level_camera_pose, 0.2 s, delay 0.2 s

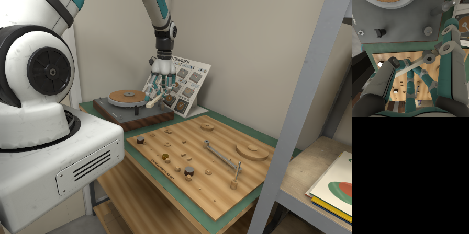R -37 275 845, 0 100 -1, 95 0 -30, 9, tips 0 -12 146, 100 -33 140, 7 11 146, -7 11 146, -90 -29 144. Base. Camera 436, 3 41 91, 100 -8 0
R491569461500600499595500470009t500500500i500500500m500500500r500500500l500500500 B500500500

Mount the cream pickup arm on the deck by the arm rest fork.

R486569468500600500583500444000t500516490m495489493r506487492l501500500
